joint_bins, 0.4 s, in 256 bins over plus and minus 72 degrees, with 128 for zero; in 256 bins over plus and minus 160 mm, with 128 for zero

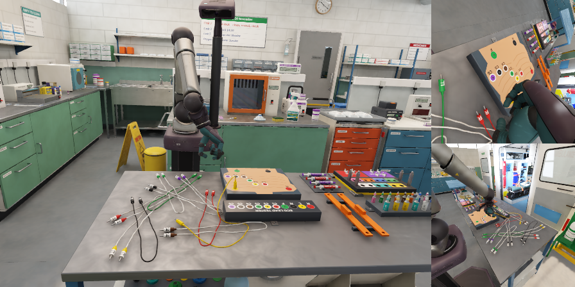R joints 15 11 24 124 35 36 -129, 411 108 128, 36 -17 -92, -19 95 -25, 11, tips 18 28 106, 17 66 108, 7 43 74, -10 40 66, -21 39 60. Torso joints 700. Base. Camera 1384 43 506, -95 9 -30, 7 100 5

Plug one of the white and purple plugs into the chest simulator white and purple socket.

129 147 122 110 99 170 122 30 128 128 128 128 128 128 128 128 128 128 128 128 128 128 128 128 128 128 128
